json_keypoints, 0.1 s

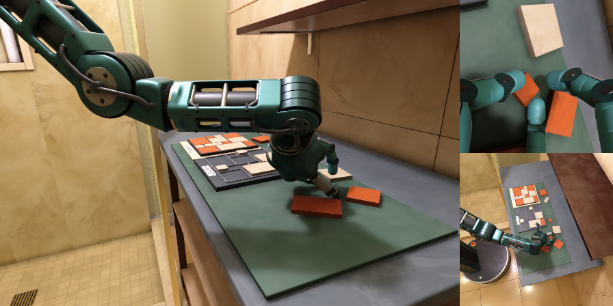R 619 -220 35, 77 8 -63, 40 -83 39, 24, tips 0 -21 152, 17 10 152, -18 10 153. Base. Camera 212 -599 271, 43 85 -31, 89 -46 -5
{"arm": {"points": [526.1, -229.5, 110.3, 610.2, -201.5, 26.4, 627.9, -238.0, 43.6], "thumb": [0.0, -20.8, 152.4], "index": [16.9, 9.8, 152.3], "middle": [-18.0, 10.4, 153.0]}, "base": [0.0, 0.0, 0.000]}

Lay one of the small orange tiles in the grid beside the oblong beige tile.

{"arm": {"points": [526.1, -229.5, 110.2, 612.1, -205.5, 28.2, 625.8, -233.8, 41.5], "thumb": [0.0, -16.2, 152.3], "index": [13.7, 8.2, 152.3], "middle": [-13.4, 7.6, 152.8]}, "base": [-0.1, 0.0, 0.000]}
